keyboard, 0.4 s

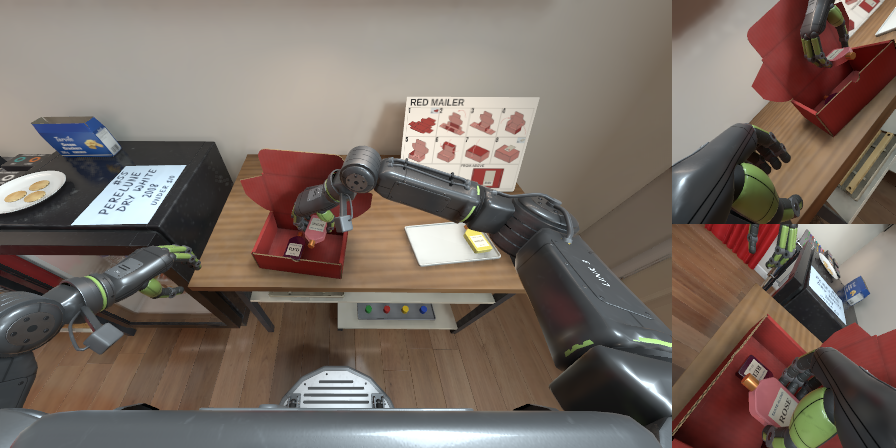R -52 445 362, 4 99 14, -99 2 15, 45, tips 15 13 124, 21 73 126, 4 72 125, -13 71 121, -28 68 109. L -324 451 226, 10 96 27, -36 29 -89, 40, tips 14 -20 124, 21 -75 125, 4 -75 125, -13 -75 122, -28 -77 109. Base. Head 0 50. Camera 1377, 0 77 64, 100 0 0

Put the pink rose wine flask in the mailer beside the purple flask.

R> d1 f55 w1 x15 thumb -1 0 0
